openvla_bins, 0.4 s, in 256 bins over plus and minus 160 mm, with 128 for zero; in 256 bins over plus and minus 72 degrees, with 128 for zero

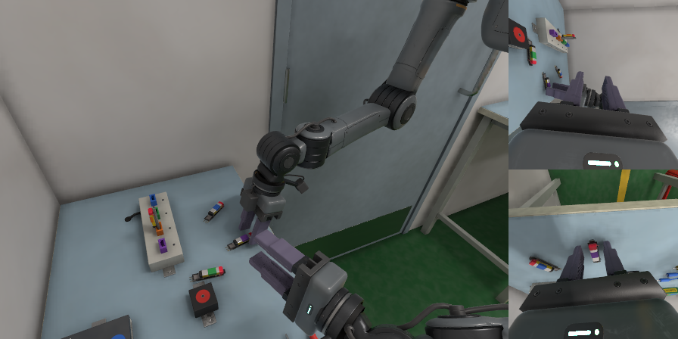R -9 143 669, -27 84 46, 51 53 -67, 38. L 13 126 450, -70 -45 56, 17 -86 -48, 36. Base. Camera 547, 2 -79 -61

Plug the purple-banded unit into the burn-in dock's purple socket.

129 133 131 128 128 128 102 128 128 128 128 128 128 98 128 128 128
